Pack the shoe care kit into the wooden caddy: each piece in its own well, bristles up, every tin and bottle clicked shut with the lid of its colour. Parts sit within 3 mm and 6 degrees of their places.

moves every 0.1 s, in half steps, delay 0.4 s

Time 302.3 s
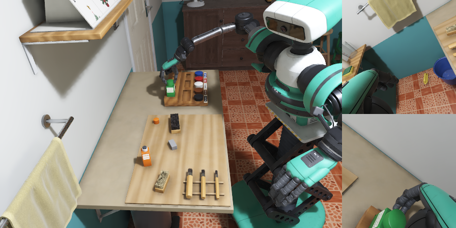C535 R482680580500600498400501509031t515523624i524569625m507569625r490542556l478542551e584618612 L564646367499600501597501523096t515512623i521394624m504394626r488393622l472396602e642661373

hold
hold
hold
hold
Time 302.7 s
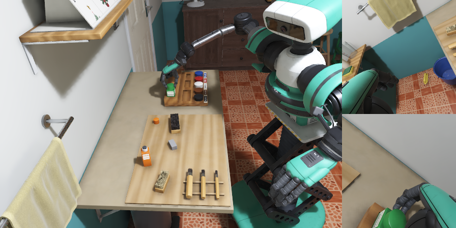C535 R482684580500600498400501509031t515523624i523569625m506568624r490542556l478542551e583618612 L564646367499600501597501523096t515512623i521394624m504394626r488393622l472396602e642661373

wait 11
Rt501527492i499487497
hold
hold
hold
hold
hold
hold
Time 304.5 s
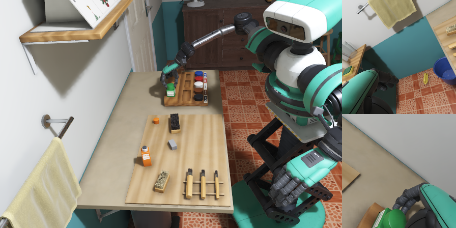C535 R482684580500600498400501509031t515523624i524568625m506568624r490543556l478542551e583618612 L564646367499600501597501523096t515512623i521394624m504394626r488393622l472396602e642661373

hold
hold
hold
hold
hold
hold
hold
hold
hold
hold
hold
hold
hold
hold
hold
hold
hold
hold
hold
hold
Ri498486496m500487495
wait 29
Rt503527492i497486496
hold
hold
hold
hold
hold
hold
hold
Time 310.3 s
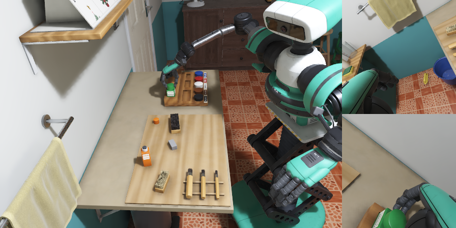C535 R482684580500600498400501509031t515523624i523569625m506568624r490543556l478542551e583618612 L564646367499600501597501523096t515512623i521394624m504394626r488393622l472396602e642661373

hold
R500502500t501517497i499491498m500492498 Lt500491501i500508501m500504499r500504500l500503502
Rt500503500i500498500m500499500 Lr500505500
Rt500499500i500501500m500501500 Li500507501m500505500l500503502
Rt500499500i500502500m500501500 Li500502500m500506500r500504500l500504502
Rt500499500i500502500m500502500 Lr500505500
Rt500498500i500503500m500502500 Lt500500501m500503500r500504500
Rt500494500i500507500m500508500r500499502l500499501
R500494500r500499504l501497503
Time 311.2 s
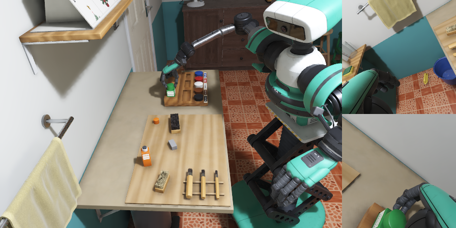C535 R482684580500600498400500509035t515520625i523570625m506570625r490543556l478542551e583618612 L564646367499600501597501523087t515503624i521403625m504400625r488399622l472400604e642661373

R499476498t500497500m500505500r500497505l501498505
R495462491r500499506l500499503
R485470463502498499500l500500502
R471486431r500501503l500500502
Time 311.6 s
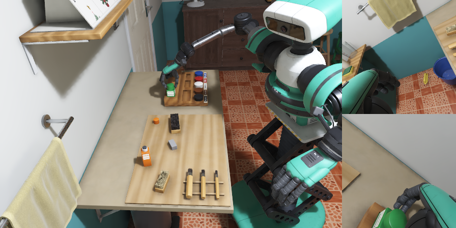C535 R482684580500600498400501509046t515516625i523576625m506577625r490542558l478540552e583618612 L564646367499600501597501523086t515504625i521403625m504403625r488403622l472402606e642661373

R462500413502500499500r500500502
R461508409r500500502
R461518409l500500502
R463526411r500500501
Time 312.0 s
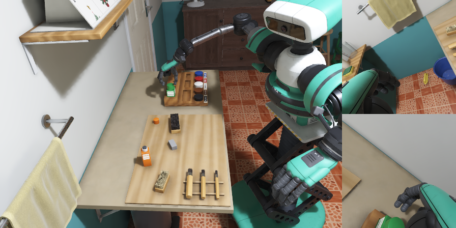C535 R479679573500600499400501508048t515515625i523578625m506578625r490541564l478539556e578619611 L564646367499600500597501523085t515504625i521403625m504403625r488403622l472402606e642661373

R464538413502500501500
R465546418l501500501
R469548424e437530456
R471544431e443524454
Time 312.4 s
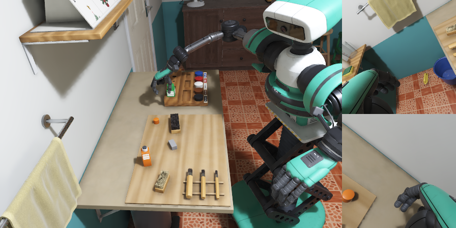C535 R470682554501600499400501509048t515515625i523578625m506578625r490541566l478539559e562626606 L563646367499600501597501523085t515503625i521403625m504403625r488403622l472402606e642661373

R477534444
R484526461
R492514479502500499500
hold
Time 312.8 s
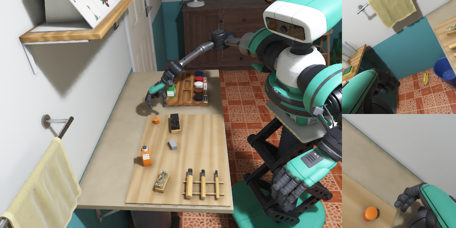C535 R463692537501600501400500509048t515515625i523578625m506578625r490540566l479539559e548633596 L563646367499600501597501523085t515503625i521403625m504403625r488403622l472402606e642661373

hold
hold
hold
hold
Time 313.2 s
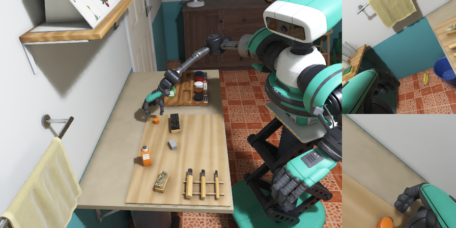C535 R461695532501600502400501509048t515515625i523578625m506578625r490540566l479539559e543636592 L563646367499600501597501523085t515503625i521403625m504403625r488403622l472402606e642661374

R500514500t500502500i500499500
R502526499498500501500t501509499i500496500m500497500r500500499l500500499
R502532501t500503500i500498500m500498500r500500501l500500501
R501532502t501507499i500497500m500497500r500500499l500500499
R500530500t500498500i501500500m500499500r500500501l500500501
R502528499
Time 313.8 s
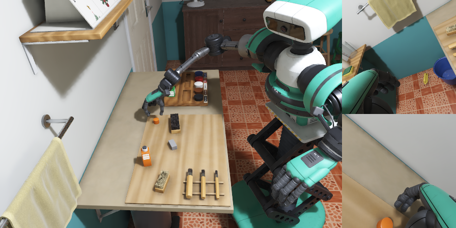C535 R461697532501600502400500509046t515516625i523577625m506578625r490540566l479539559e544637592 L564646367499600501597501523085t515503625i521403625m504403625r488403622l472402606e642661374

R502516499
hold
R500500500
hold
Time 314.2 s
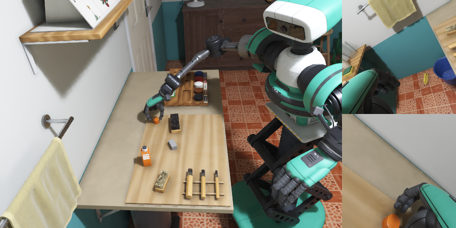C535 R461704532501600501400500509039t515521624i524575625m506575625r490540566l479539559e544639591 L563646367499600501597501523085t515503625i521403625m504403625r488403622l472402606e642661374

Rt500502500i500497500m500498500
Rt500504500i500494500m500496500
hold
Rt500504500i499494500m500496500
Rt500503500i499494500m500496500
Rt500503500i500494500m500496500
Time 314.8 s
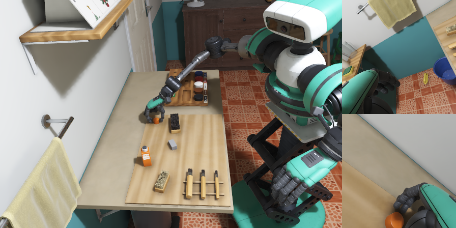C535 R461705532500600501400500509039t515520624i524574626m506574625r490540567l479539560e544639591 L563646367499600501597501523085t515503625i521403625m504403625r488403622l472402606e642661374

Rt500503500i500494500m501496500
Rt500504500i500494499m501496500
Rt500499500i500500499m500496500
Rm500496500
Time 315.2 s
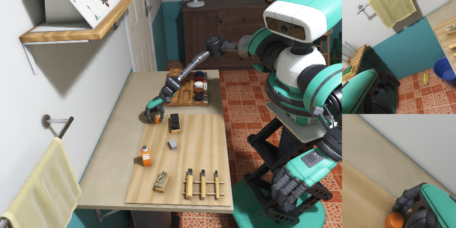C535 R461705532500600501400500509028t515524624i523566626m506569625r490540567l479539560e544639591 L564646367499600501597501523085t515503625i521403625m504403625r488403622l472402606e642661374

Rm500496500
Rt500508499i499497500m500499500r500500499l500500499
Rt501518496i499492499m499496498r500500497l500500497
Rt501522494i499490497m499493496l501500497
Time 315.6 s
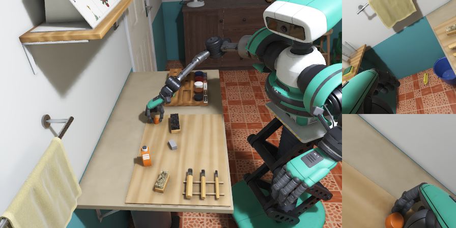C535 R461705532500600501400500509025t515524625i524564625m506564625r490540567l479539560e544639591 L564646367499600501597501523085t515503625i521403625m504403625r488403622l472402606e642661374

R499498498r500500497
R500486492501498502500i498489497m500490496r500500497l501501497
R498470480t503518495r500500497
R495464456500496500500r500500497
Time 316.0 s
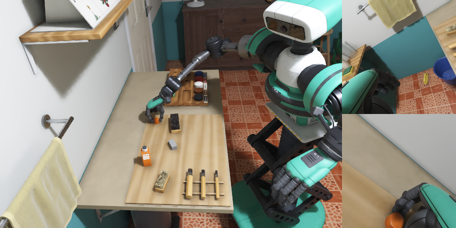C535 R461705532500600501400500509022t515526624i524563626m506564625r490540565l478539558e544639591 L564646367499600501597501523085t515503625i521403625m504403625r488403622l472402606e642661374

R493466427500492500500r500500497l500500498
R490466411500490500500
R491464407500490500500t503519495m500491497r500501497l500500498e457498448
R491464407500490500500e458494444
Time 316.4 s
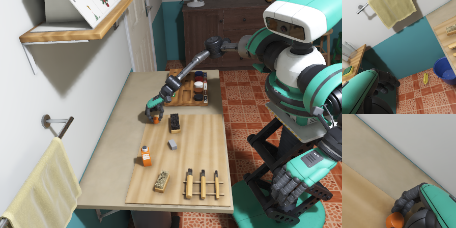C535 R461701529499600501400499508021t514527624i524563626m506563625r490540561l479540555e542639590 L564646367499600501597501523085t515503625i521403625m504403625r488403622l472402606e642661374

R491464407500490500500e459496439
R491464407500490500500r499501498l500501499
R491464405498490501500
R491462405498490501500
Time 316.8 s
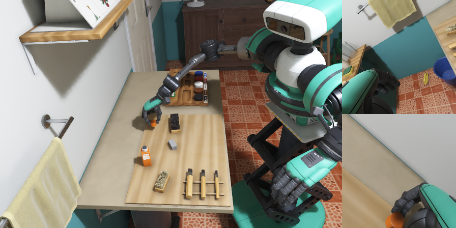C535 R459694510500600501400500501021t514527624i524562626m506563625r490541558l479540553e533639579 L563646367499600501597501523085t515503625i521403625m504403625r488403622l472402606e642661373

R491464407500490500500
R491464407501490502500
R491464407501490502500e479480421
R490466411500490500500
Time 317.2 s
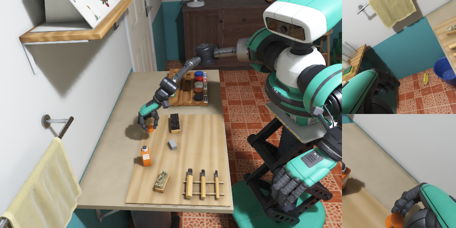C535 R457686490500600500400500493021t514527624i524562626m506563625r490542556l478541552e526638564 L563646367499600500597501523085t515503625i521403625m504403625r488403622l472402606e642661373

R491470419498492501500t504521494i498488496m499490496r500501500l500501499
R496490445499494502500t504524492i498487495m499489495
R499508469t504527491i497485494m499487494
R499510490t503519494i498489496m500491496r500501499
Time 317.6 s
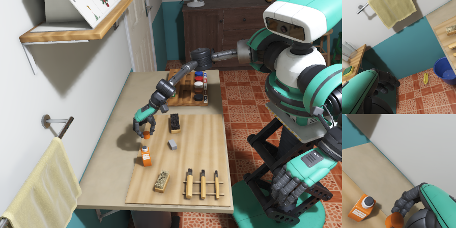C535 R455679470500600501401500486021t514527624i524562626m506563625r490542556l478541551e521635547 L563646367499600500597501523085t515503625i521403625m504403625r488403622l472402606e642661373

R499504498t503519495m500492497
hold
hold
hold
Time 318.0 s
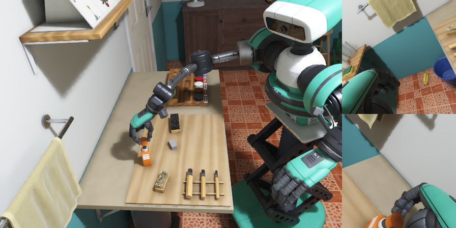C535 R454678460499600501402499482020t515527624i524562625m506563625r490543556l478542551e520635539 L564646367499600501597501523085t515503625i521403625m504403625r488403622l472402606e642661373

hold
R500508500497500497500
R500516500
R501520502
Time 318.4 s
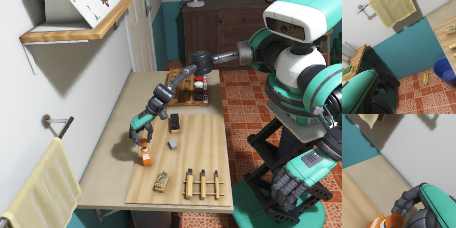C535 R454678460499600501402499482021t515526624i524562625m506563625r490543555l478542550e520635540 L564646367499600501597501523085t515503625i521403625m504403625r488403622l472402606e642661373

R500520500
R500520500
R500520500
R501518502
R500518500
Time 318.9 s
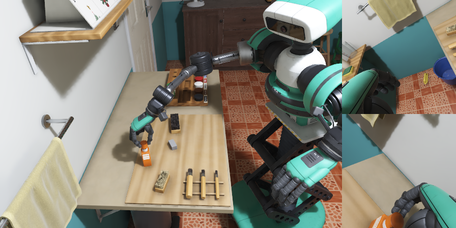C535 R454681460500600499402500482021t515526624i524562625m506563625r490543555l478542550e521637540 L563646367499600501597501523085t515503625i521403625m504403625r488403622l472402606e642661373

R500520500t503521494i498489496
R500526500499500498500t504524493i498488496m500491497
R500524500t504526491i497487495m500490496
R501524502t504527491i497486495m500489496
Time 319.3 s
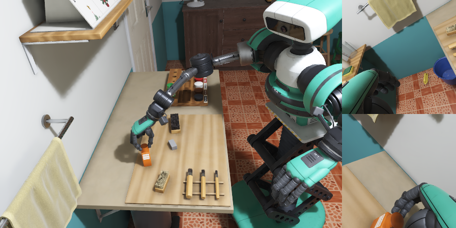C535 R454685460500600499402500482021t515526624i524562625m506563625r490543555l478542550e521638540 L564646367499600501597501523085t515503625i521403625m504403625r488403622l472402606e642661373

Rt503527491i498488496
hold
R501518502
R501494510e500492513
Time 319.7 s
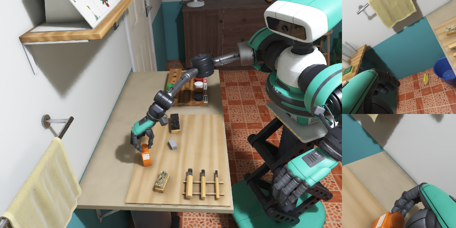C535 R454686460500600498402499482020t515527624i523562625m506562624r490543555l478542550e521639540 L564646367499600501597501523085t515503625i521403625m504403625r488403622l472402606e642661374

R504468522499500498500e496480528
R508454550498502499500
R516450575498504499500i497487495m499488494
R519454592498506499500t504524492i497488496m499489495
R518456597t504526490i497487495m499487494
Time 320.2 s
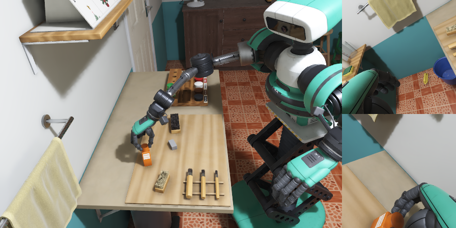C535 R454683462501600498402500483020t514527624i524562625m506563625r490543555l478542550e521637542 L563647366499600501597501523085t515503625i521403625m504403625r488403622l472402606e642661373

R518458597499504496500t504527491m500488495
R518458597499506496500e529480583
R518458597499506496500i498486495e534478580
R519458599497504497500e539480576
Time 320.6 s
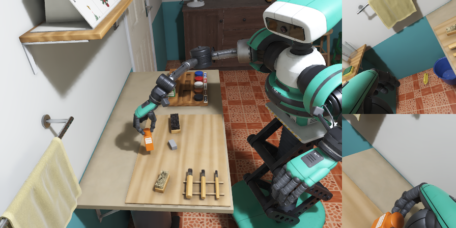C535 R458674479501600496401500486020t514527624i523562625m505563625r490543555l478542550e523635560 L564646367499600501597501523085t515503625i521403625m504403625r488403622l472402606e642661373

R521460598497504497500e542482573
R521462600499506496500e545480568
R519466601499506496500
R517468601497504497500
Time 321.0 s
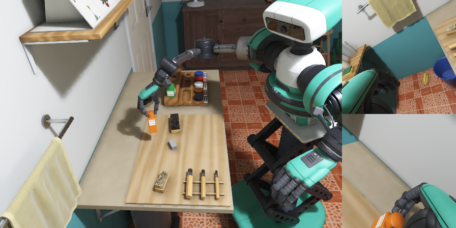C535 R462665502503600494401502490020t514527624i524562625m506563625r490543555l478542550e531631577 L563646367499600501597501523085t515503625i521403625m504403625r488403622l472402606e642661374

R520476603499504496500
R520476603499506496500
R520480603499506496500
R520486603497504497500
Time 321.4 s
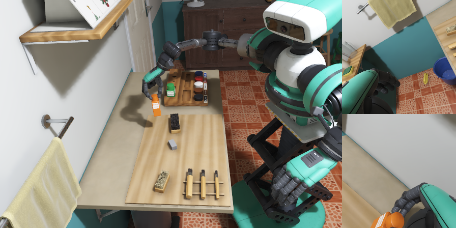C535 R466659521504600493400504494020t514527624i524562625m506563625r490543555l478542550e542628592 L563646367499600501597501523085t515503625i521403625m504403625r488403622l472402606e642661373

R520490604497506497500
R520494604499506496500
R520498603499506496500
R520500603
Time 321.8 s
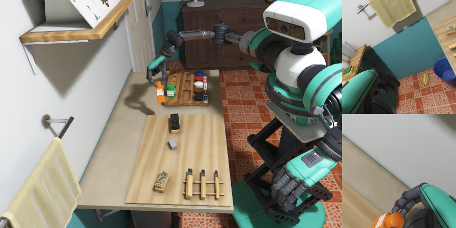C535 R470655543506599491400506497020t514527624i524562625m506563625r490543555l478542550e556625602 L563646367499600501597501523085t515503625i521403625m504403625r488403622l472402606e642661373

R520504604497506497500
R520506604497506497500
R520506604499506496500
R520506603499506498500e542494508
